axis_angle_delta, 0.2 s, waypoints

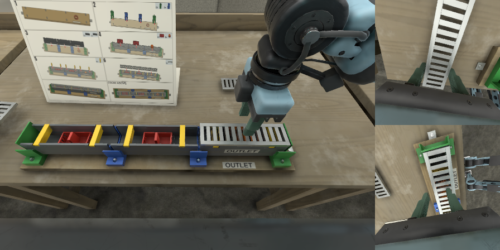R 418 -130 115, 0 0 -100, -100 1 0, 42. L 397 545 46, 0 0 -100, -10 -99 0, 55. Base. Head 0 56. Camera 205 0 414, 56 0 -83, 0 -100 0

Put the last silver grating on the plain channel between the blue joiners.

right position: 4.9 -0.8 -0.1; rotation: -0.42 -0.90 0.11 0.4; gripper: 5.0
left position: 0.2 -1.0 3.0; rotation: 0.00 0.00 -1.00 9.0; gripper: 4.5
base: 0.0 0.0 0.0
head: -0.2 -0.1
